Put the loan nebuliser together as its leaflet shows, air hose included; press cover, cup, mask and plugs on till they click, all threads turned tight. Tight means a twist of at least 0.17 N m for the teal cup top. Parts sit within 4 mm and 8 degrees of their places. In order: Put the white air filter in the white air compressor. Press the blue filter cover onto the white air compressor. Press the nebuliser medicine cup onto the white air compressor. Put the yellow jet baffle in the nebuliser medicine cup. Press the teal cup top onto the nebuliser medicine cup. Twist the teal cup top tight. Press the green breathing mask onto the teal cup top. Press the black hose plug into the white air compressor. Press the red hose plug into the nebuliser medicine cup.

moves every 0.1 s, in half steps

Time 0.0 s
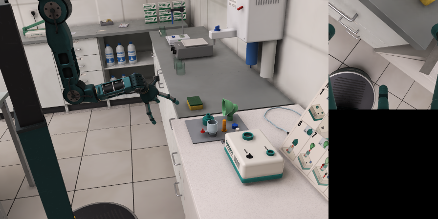C526 R486662578552583518528503404148t500416653i573542653m427542653e395618544

hold
R492496499t500506500i495497500m505497500
R479492498t500512500i490494500m510494500
R475484499493488495500t500511500i490494500m510494500
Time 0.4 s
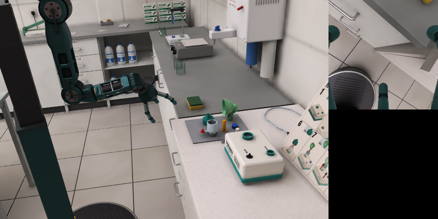C526 R484661577552583518529503404134t500425653i565538653m435538653e393618544

R478474500484470492500t500509500i491495500m509495500
R489468502477456487500t500506500i491495500m509495500
R500468506472446483500t500505500i491495500m509495500
R506470513468442479500t500505500i491495500m509495500
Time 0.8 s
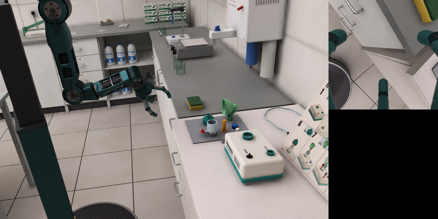C526 R482655578555581522557482420112t500433653i555531653m445531653e395618544

R511472517466442478500t500507500i491495500m509495500
R509474521466442476500t500508500i491495500m509495500
R512476524468444472500t500508500i490494500m510494500
R511478526469446469500t500508500i490494500m510494500
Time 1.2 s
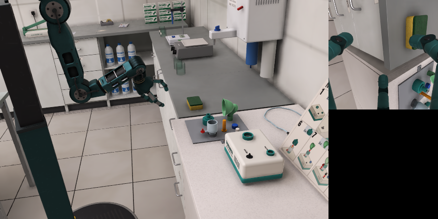C526 R484650582559576526576457451092t500441653i545526653m455526653e401618546

R511480526468448466500t500508500i490494500m510494500
R511480526466448465500t500508500i490494500m510494500
R513480527464450466500t500509500i489494500m511494500
R514478529463450468500t500512500i489494500m511494500
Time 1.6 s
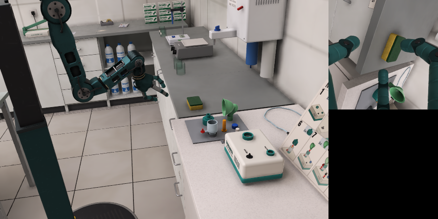C526 R486646588566568532573432493067t500451653i533519653m467519653e403618547

R514478529460452471500t500512500i489493500m511493500
R513478527458452471500t500513500i493496500m507496500
R513478527459454469500t500513499i494497499m506497499
R512480529457454472500t500513499i496498499m504498499
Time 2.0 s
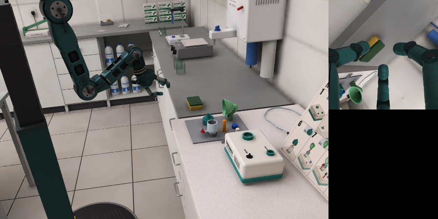C526 R490641594569563537548423542038t500470653i522513653m478513653e405617550

R512478529456454476500t500504498i492496497m508496497
R512480524460460482500t500512495i480489491m520489491
R510486519466470487500t500503501i500500501m500500501
R508488514477480493500t500509498i492496496m508496496
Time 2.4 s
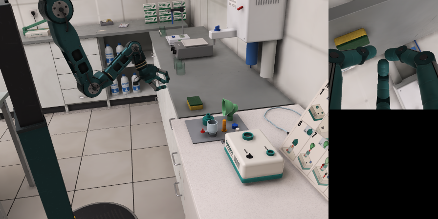C526 R492637599566565537525434571017t500479651i512507649m488507649e409616554

R505488510487490499500t500495503i510506505m490506505
R503490508495496502500t500497502i507504503m493504503
Rt500496502
hold
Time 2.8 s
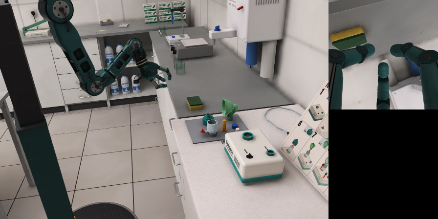C526 R492636600565567537523437574028t500476653i519511652m481511652e412615557

hold
R500498500500500500500
R500490500e500488500
R500476500e500474500
R500468500e500466500
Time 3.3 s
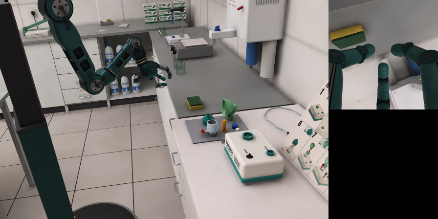C526 R492634600565567537523437574029t500476652i520511653m480511653e412613557

R498474499e500472500
R500486500
hold
hold
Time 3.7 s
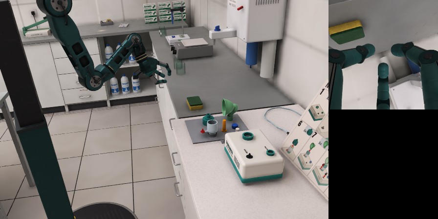C526 R492630600564567537523437574029t500477652i520511653m480511653e412610557

R500500500
hold
B500500499
B500500494
